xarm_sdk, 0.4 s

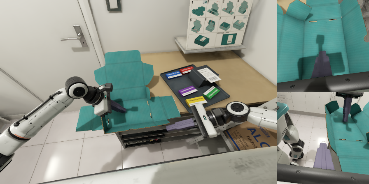R 286 -176 867, 6 85 -53, 100 -7 0, 0. L 414 34 859, 5 -51 -86, -100 -9 0, 0. Base. Head -8 52. Camera 142 -10 1352, 61 -9 -79, -14 -99 0
right.set_servo_cartesian([286.3, -176.0, 866.8, 179.7, -58.1, 86.0])
right.set_gripper_position(0)
left.set_servo_cartesian([414.4, 33.8, 859.0, -179.7, -30.6, -84.8])
left.set_gripper_position(0)
base.move(0.0, 0.0, 0.0)
head.move(-8.0, 52.1)

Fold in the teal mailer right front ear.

right.set_servo_cartesian([313.8, -177.0, 878.0, 180.0, -56.6, 87.7])
left.set_servo_cartesian([414.4, 34.6, 847.2, -180.1, -29.9, -84.4])
left.set_gripper_position(2)
head.move(-8.1, 52.0)
